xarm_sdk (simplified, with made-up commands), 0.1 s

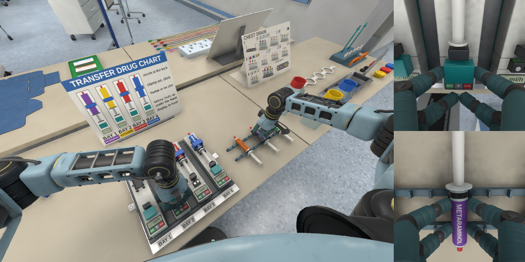R 469 -411 29, 0 0 -100, -34 94 0, 14, tips 19 -15 129, 19 15 130, -19 15 130, -19 -15 129. L 263 14 89, -15 -4 -99, 34 -94 -1, 30, tips 19 23 131, 19 -24 131, -19 -8 127, -19 7 127. Base. Camera 126 -19 613, 59 -14 -79, -24 -97 0
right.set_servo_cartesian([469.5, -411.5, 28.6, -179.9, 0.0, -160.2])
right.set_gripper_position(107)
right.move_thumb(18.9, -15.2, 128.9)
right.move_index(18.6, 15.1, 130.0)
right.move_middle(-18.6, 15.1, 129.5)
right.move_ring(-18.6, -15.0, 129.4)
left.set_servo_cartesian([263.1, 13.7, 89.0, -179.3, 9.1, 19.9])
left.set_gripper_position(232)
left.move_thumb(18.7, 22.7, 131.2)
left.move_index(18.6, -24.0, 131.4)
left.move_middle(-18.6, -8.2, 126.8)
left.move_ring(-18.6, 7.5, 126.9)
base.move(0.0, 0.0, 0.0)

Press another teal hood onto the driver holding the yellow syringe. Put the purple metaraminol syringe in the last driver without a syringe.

right.set_servo_cartesian([469.5, -411.9, 28.1, -179.8, -0.1, -160.1])
right.set_gripper_position(0)
right.move_thumb(18.9, 5.9, 118.8)
right.move_index(18.6, -21.2, 105.1)
right.move_middle(-18.6, -20.1, 105.7)
right.move_ring(-18.6, 20.3, 106.5)
left.set_servo_cartesian([263.3, 14.0, 75.7, -179.4, 9.1, 19.9])
left.set_gripper_position(114)
left.move_thumb(18.7, 12.1, 128.2)
left.move_index(18.6, -6.5, 125.3)
left.move_middle(-18.6, -9.4, 126.9)
left.move_ring(-18.6, 6.7, 126.6)
base.move(0.1, 0.2, 0.0)
